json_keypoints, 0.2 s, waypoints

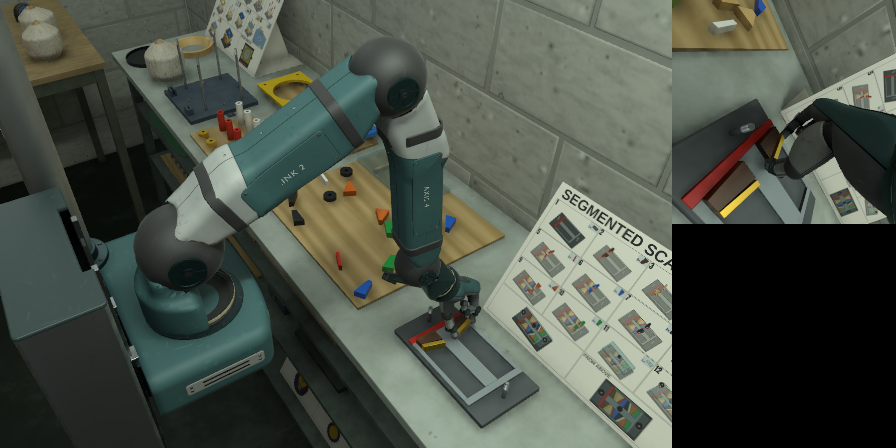R 529 -79 36, 3 -27 -96, 98 19 -3, 24, tips 15 20 124, 16 73 125, 6 45 63. Base. Camera -55 -600 939, 38 65 -65, 86 -52 -2
{"arm": {"points": [526.0, -46.6, 152.0, 507.5, -83.1, 37.1, 550.9, -74.8, 35.9], "thumb": [15.1, 19.7, 124.3], "index": [15.7, 73.1, 124.9], "middle": [6.3, 44.8, 63.0]}, "base": [0.0, 0.0, 0.000]}

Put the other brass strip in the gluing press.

{"arm": {"points": [523.4, -45.1, 151.6, 514.1, -80.7, 36.4, 542.4, -75.2, 36.1], "thumb": [16.2, 26.9, 122.8], "index": [16.3, 66.2, 123.8]}, "base": [0.0, 0.0, 0.001]}
